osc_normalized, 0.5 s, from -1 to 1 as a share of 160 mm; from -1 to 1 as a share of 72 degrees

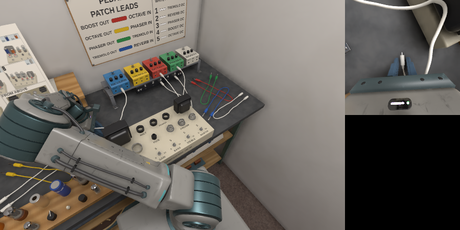R 546 171 15, -11 -33 -94, -94 34 0, 21. Base. Head -30 50. Camera -10 111 666, 56 -32 -76, -50 -87 0

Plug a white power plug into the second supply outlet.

[0.002, -0.009, 0.022, -0.003, 0.001, 0.000, 1.00, 0.000, 0.000, 0.000, 0.000, 0.000]
